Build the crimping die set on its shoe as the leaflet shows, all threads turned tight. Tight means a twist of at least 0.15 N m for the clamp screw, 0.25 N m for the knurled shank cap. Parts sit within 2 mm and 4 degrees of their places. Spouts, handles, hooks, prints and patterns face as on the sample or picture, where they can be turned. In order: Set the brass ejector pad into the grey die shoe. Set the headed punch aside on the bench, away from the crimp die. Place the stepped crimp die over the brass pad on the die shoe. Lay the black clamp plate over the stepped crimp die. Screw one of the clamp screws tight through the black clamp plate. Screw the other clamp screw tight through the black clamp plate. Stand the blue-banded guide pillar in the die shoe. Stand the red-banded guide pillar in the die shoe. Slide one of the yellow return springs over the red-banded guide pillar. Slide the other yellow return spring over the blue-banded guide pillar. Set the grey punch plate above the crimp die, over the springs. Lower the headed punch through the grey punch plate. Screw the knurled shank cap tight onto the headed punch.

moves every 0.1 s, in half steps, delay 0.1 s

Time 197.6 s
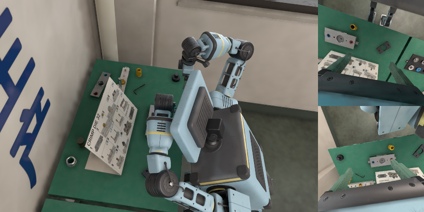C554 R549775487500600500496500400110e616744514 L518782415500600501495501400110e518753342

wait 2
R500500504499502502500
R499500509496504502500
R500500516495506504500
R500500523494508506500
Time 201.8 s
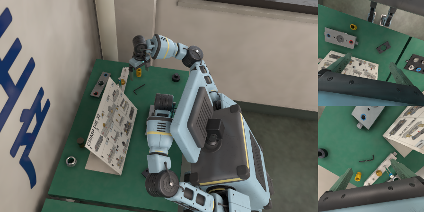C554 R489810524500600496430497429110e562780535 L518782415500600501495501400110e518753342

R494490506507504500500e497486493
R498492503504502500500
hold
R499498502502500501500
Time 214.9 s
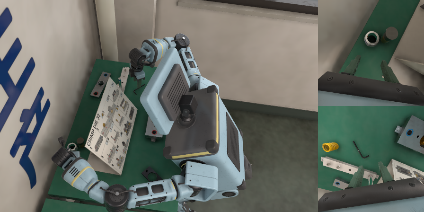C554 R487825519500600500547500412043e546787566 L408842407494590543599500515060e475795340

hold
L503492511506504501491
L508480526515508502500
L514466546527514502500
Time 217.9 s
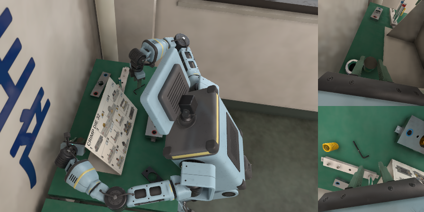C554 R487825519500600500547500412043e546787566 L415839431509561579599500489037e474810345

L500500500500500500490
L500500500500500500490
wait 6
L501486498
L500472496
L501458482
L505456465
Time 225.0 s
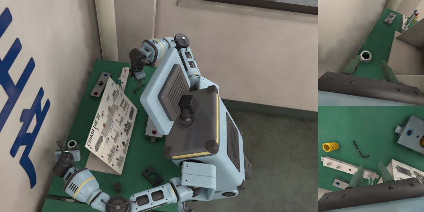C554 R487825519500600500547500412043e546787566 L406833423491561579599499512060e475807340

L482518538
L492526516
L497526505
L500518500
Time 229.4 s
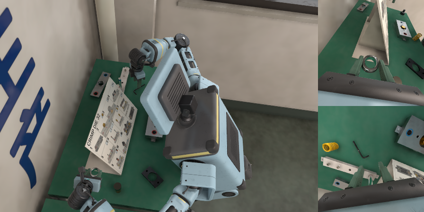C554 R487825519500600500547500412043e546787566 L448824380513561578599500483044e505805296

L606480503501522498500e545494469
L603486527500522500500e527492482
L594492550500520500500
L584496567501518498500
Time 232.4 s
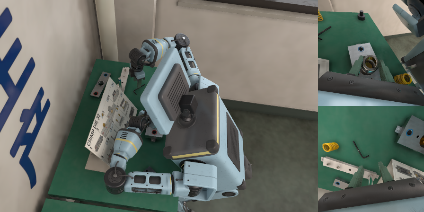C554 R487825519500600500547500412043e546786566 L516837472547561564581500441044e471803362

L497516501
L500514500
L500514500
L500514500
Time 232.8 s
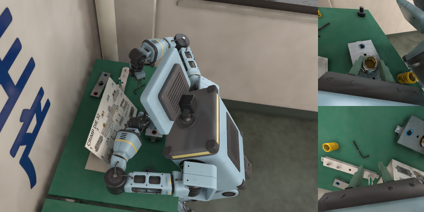C554 R487825519500600500547500412043e546786566 L516840472547562563580499441044e472805363

L500514500
L500512500
L500512500
hold
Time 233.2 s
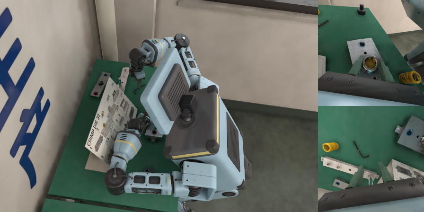C554 R487825519500600500547500412043e546786566 L516843472547562563580499441044e472807363

hold
hold
L500500500500500500514
hold
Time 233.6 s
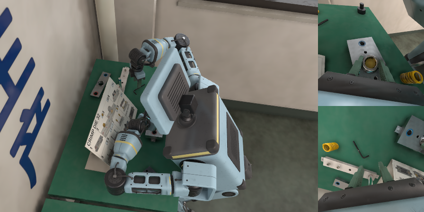C554 R487825519500600500547500412043e546786566 L516844472547562563580499441045e472807363

hold
hold
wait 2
L500492500500500500514
L500482500
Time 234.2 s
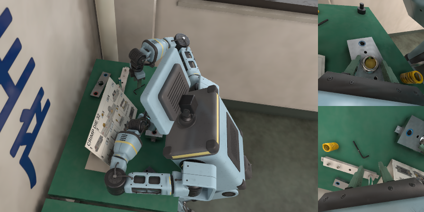C554 R487825519500600500547500412043e546786566 L516843472547562563580499441058e472807363

L500472500
L498466499
L498468499
L500476500
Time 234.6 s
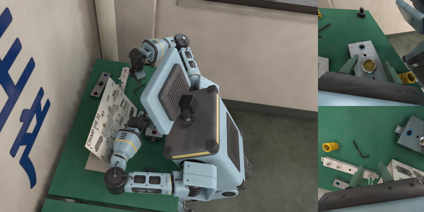C554 R487825519500600500547500412043e546786566 L516837472547562563581499441072e471803363

hold
hold
L500500500
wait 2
B498498502
B495493505
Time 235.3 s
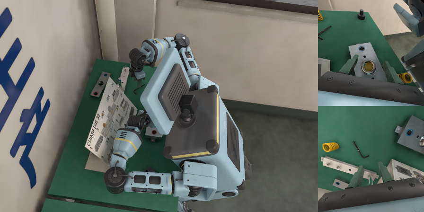C554 R487825519500600500547500412043e546786566 L516835472547562563580499441072e472803363

B491488508
B487484511
B484479514
B481475517
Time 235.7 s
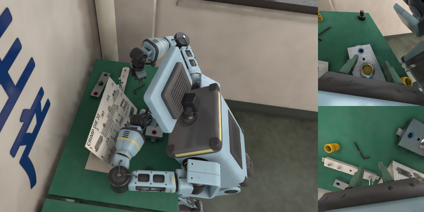C554 R489825522500600500549500413043e547786571 L519835475545562565582499443072e480803365

B478472520
B476469522
B474466523
B473464524
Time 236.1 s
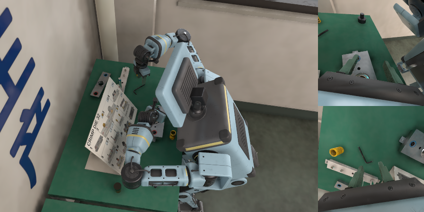C554 R494825527500600500555500416043e549786581 L527835483541561567585499448072e495803371

B472463525
B472462526
B472462526
B473463526
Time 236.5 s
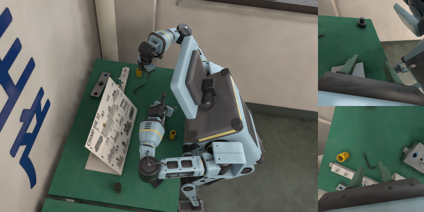C554 R500825536500600500561500421043e551786594 L537835494536562570589499455072e513803380

B473465525
B474467523
B476469521
B479472519
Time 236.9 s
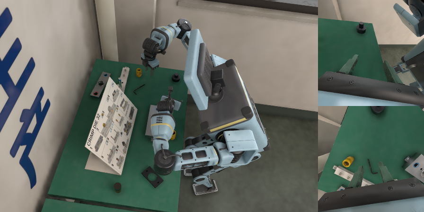C554 R505825543500600500567500425043e551786605 L545835505531562573592499462072e530803389

B482475517
B485480514
B488484511
B491489508
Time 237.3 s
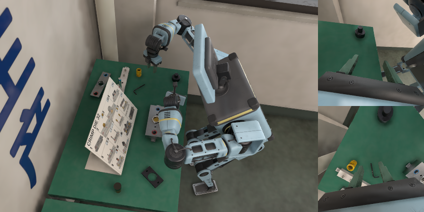C554 R508825549500600500570500429043e551786612 L549835512527562574594499466072e539803395

B494493505
hold
hold
hold
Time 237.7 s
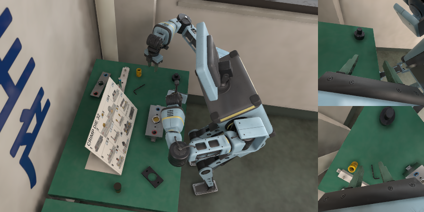C554 R509825551500600500571500430043e551786613 L551835514526562574595499467072e541803396

hold
hold
L497500486497496501500
L489498468493492503500
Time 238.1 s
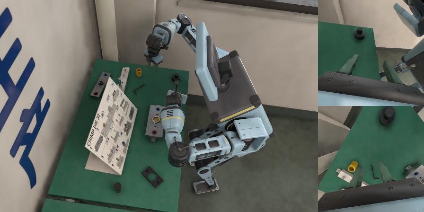C554 R509825550500600500571500430043e551786613 L550835514526562574595499468072e541802395

L478498443488486504500
L471498420484480504500
L467496403479476504500
Re500500500 L465496395477472503500e547446426
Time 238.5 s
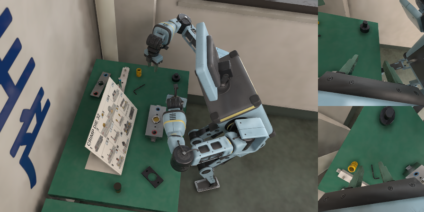C554 R509825550500600500571500430043e551786613 L545835499515569570598500480072e547794382

L464496392477472503500
L463496391476472502500
L463496391474472501500
L464498390475472499500e554470449
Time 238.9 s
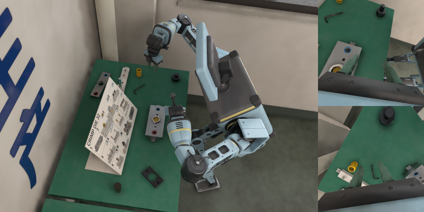C554 R509825550500600500571500430043e551786613 L537833476499581559600500501072e559785367

L464498390476474497500e553474455
L464500390476474497500
L464500390477472496500
L465504388476472493500
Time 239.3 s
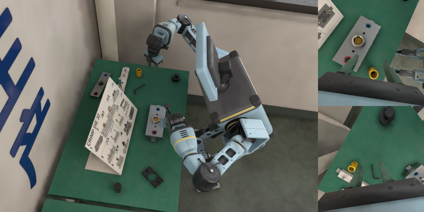C554 R509825550500600500571500430043e551787613 L530833451490590543598500522072e570782358

L467506389476472493500e534492478
L467510389476472493500e533490480
L467510389477472491500e524494487
L467512389478472489500e519502488
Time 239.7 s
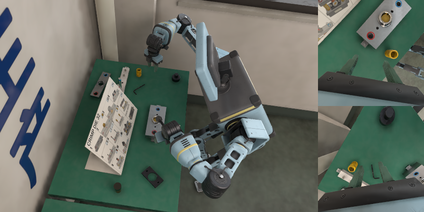C554 R509825550500600500571500430043e551786613 L522834427489596526590499543072e578781353

L468514390478472489500e514498492
L470514391479474488500
L471510396479474488500
L474510407482476487500
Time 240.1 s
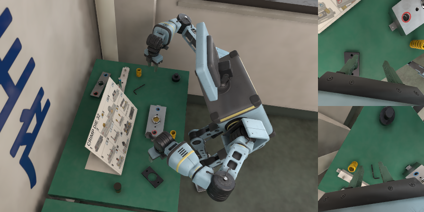C554 R509825550500600500571500430043e551786613 L516837403494599509580499560072e580781351

L480512429487482490500
L487518452491488495500
L494526475495494497500
L500528493
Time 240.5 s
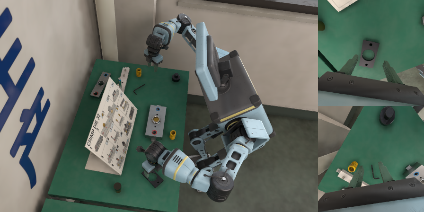C554 R509825550500600500571500430043e551786613 L512840389500600501572500570072e579783351

L500518500
hold
hold
hold
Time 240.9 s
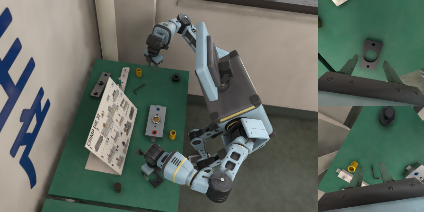C554 R509825550500600500571500430043e551786613 L512843389500600500571500570072e579784351

hold
L500510500
L501522498501500503500
L501530498
L499532497e501506498
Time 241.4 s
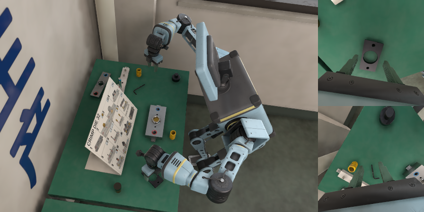C554 R509825550500600500571500430043e551786613 L512847388499600500571500570072e579785351

L501528498
L500520500
L500516500
L500514500
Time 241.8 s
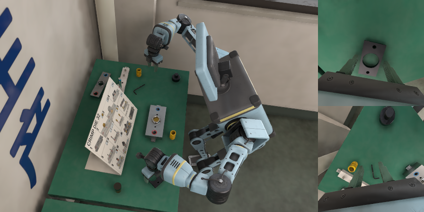C554 R509825550500600500571500430043e551787613 L512852388499600500571500570072e579787351

L500508500
hold
hold
L500500500502500501460
L500500500502500501460
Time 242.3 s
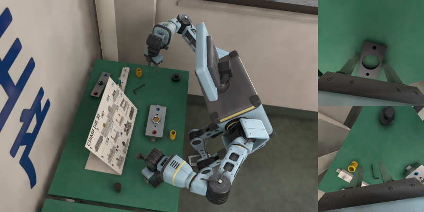C554 R509825550500600500571500430043e551787613 L512853388499600500571500570072e579787350

L500500500500500500460
L500500500500500500490
L500500500500500500490
L500500500500500500490
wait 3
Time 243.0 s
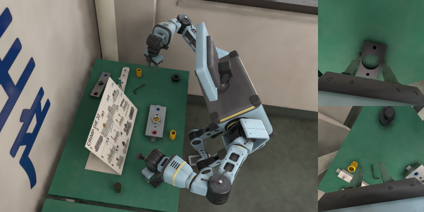C554 R509825550500600500571500430043e551787613 L512853388499600501571500570058e579787350

hold
L502486501
L501474505
L500468523500506500500
L501468545498514499500
L501472573498522499500
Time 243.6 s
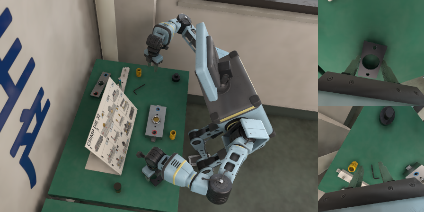C554 R509825550500600500571500430043e551787613 L512849391499600501574500568058e577785352

L502476594500530500500e458476535
L504476605500534500500e454474542
L505474608500534500500e450478549
L503474607501532498500e449480553
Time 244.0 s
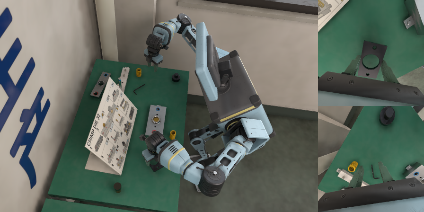C554 R509825550500600500571500430043e551787613 L513843412499600500587501549058e567780361

L503472607503534499500e451478559
L504474610502534501500e449482565
L504478610500534500500e451482571
L504482610500534500500e452486576
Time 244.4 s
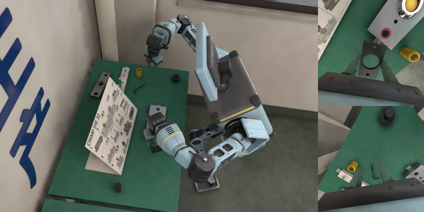C554 R509825550500600500571500430043e551786613 L514838436500600500597500526058e556776375

L504486610500532500500e456492576
L503490607500532500500e460492581
L504492603500532500500
L503500584502526501500
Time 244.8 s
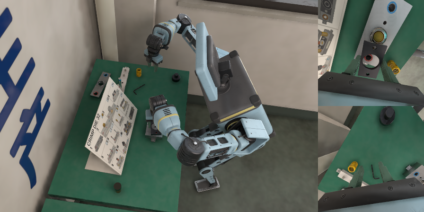C554 R509825550500600500571500430043e551786613 L514836460500600500600500501058e547774393

L503510560502518501500
L501518533500510500500
L500522512500504500500
L499514502
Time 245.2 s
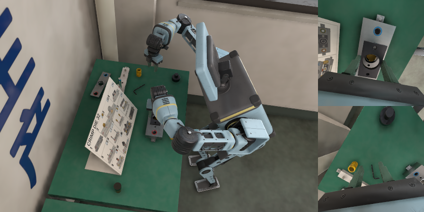C554 R509825550500600500571500430043e551786613 L515838471500600500599500489058e544777400

hold
hold
L502498501
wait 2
L501504498
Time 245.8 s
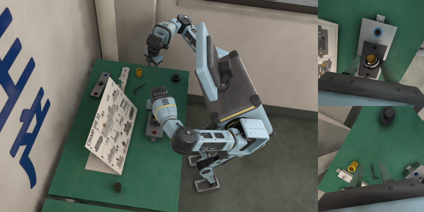C554 R509825550500600500571500430043e551786613 L515840471500600500599500489058e544777400

L504510498
L504514498503500499500
L500514500
L500512500
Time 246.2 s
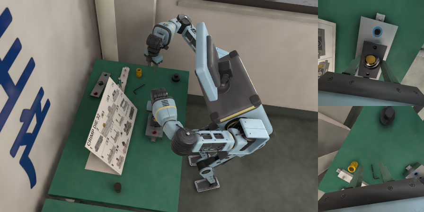C554 R509825550500600500571500430043e551786613 L515843471500600501599500489058e543779399

L500512500
L500512500
L500510500
hold
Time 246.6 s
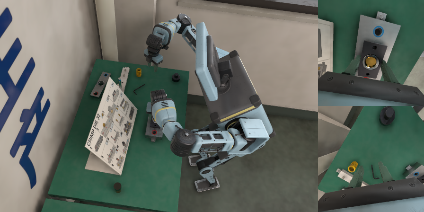C554 R509825550500600500571500430043e551786613 L515846471500600501599500489058e543780399

hold
L500500500
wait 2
L500500500500500500512
hold
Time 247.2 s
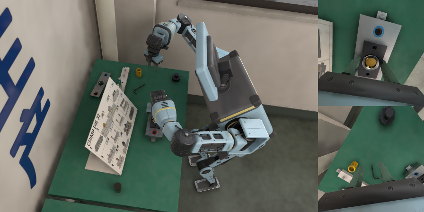C554 R509825550500600500571500430043e551786613 L515846471500600501599500489058e543780400

hold
hold
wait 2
R488504504500506500484 L501486498
R473508510500516500500 L501472498
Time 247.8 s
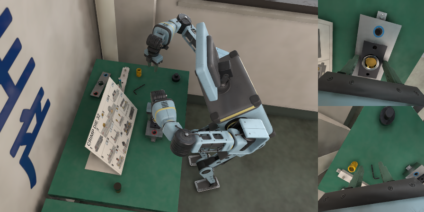C554 R509825550500600500571500429042e551787613 L515846471500600501599500489070e543780399

R453514516500528500500 L503468490
R434518524500538500500 L507472474500496500500
R416522527500548500500 L515476448500490500500e523478453
R405526529500554500500 L523482427500486500500e533480434
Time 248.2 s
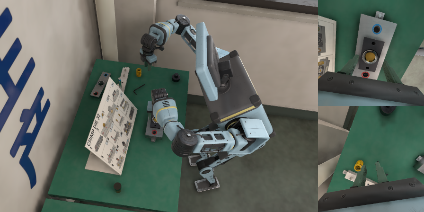C554 R497829555500600500552500415027e547787610 L517839467500600501600501491070e546776393

R403528533502558501500 L529480410498484499500e544482419
R403526533501558503500 L531476402498482499500
R411522531501552503500 L530472399498482499500
R421518527499546502500e463498464 L531474397498480499500
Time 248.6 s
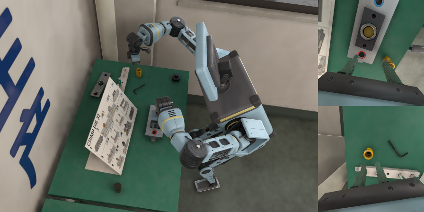C554 R476835561500600500512500401027e539788603 L523834447499600501600501504070e557773375

R441518520500534500500e472498469 L533474399498480499500
R462520512502522501500e482502480 L532474400498482499500
R482526506502512501500e492506490 L532476405498482499500
R493526500 L527476416500484500500e570506446
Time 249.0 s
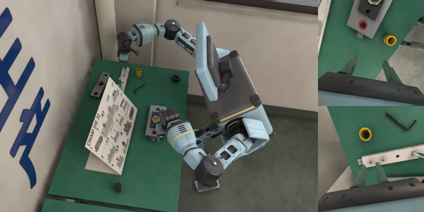C554 R465839565501600500489500401027e534788598 L530828425500600500598500518070e573774358

R499518502 L521484438498488499500
L512488461498492499500
L506498483
R500502500
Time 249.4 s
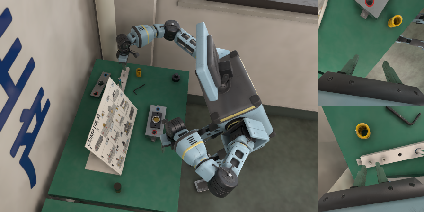C554 R464842565500600500489500401027e534788598 L534826413500600500597500526070e581775353

hold
L500500500
hold
hold
R502512501
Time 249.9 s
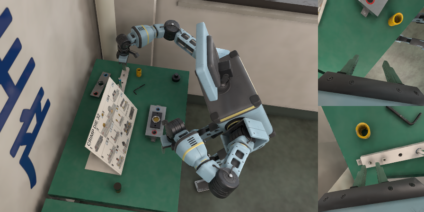C554 R464842565500600500489500401027e534788598 L534825413500600500597500526070e581775353

R503524502
R503526502
R502522501
R500520500
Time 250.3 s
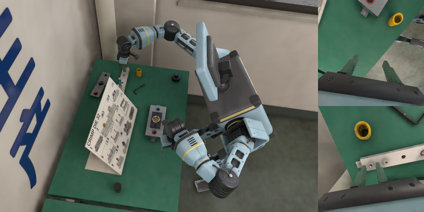C554 R465847566500600500489500401027e534790599 L534825413500600500597500526070e581775353

R500518500
hold
R500502500
hold
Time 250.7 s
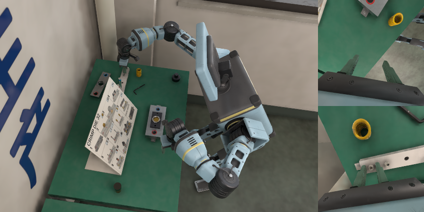C554 R465849566500600500489500401027e534791599 L534825413500600500597500526070e581775353

hold
R500500500499500502473
hold
R500500500500500500500
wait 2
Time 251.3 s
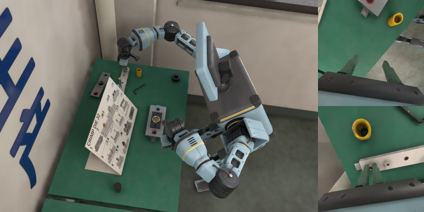C554 R465849566500600500489500401012e535791599 L534825413500600500597500526070e581775353

hold
R500486500 L501498494500488500500
R501472498 L502498485500472500500
R505466491500498500500 L506498475500456500500e516516484
